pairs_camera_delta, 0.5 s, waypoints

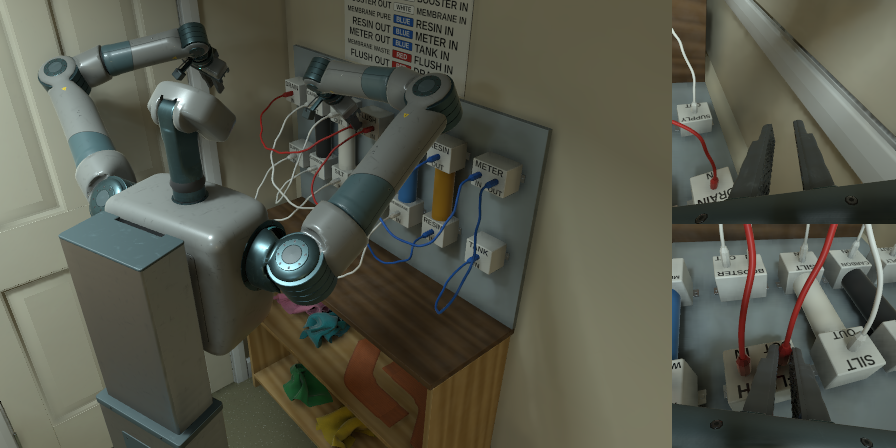R 51 -282 1621, 34 29 90, -58 -69 44, 14. L -363 -417 1752, 2 23 97, -85 -50 13, 24. Base. Camera 1042, -2 -85 -52

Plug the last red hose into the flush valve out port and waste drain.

R: position x=+16 y=-6 z=+7 rotation rx=+1.2 ry=+1.7 rz=-0.7 grip=-14 | L: position x=+0 y=+0 z=+0 | base forward=+0 left=+0 turn_left=+0.0
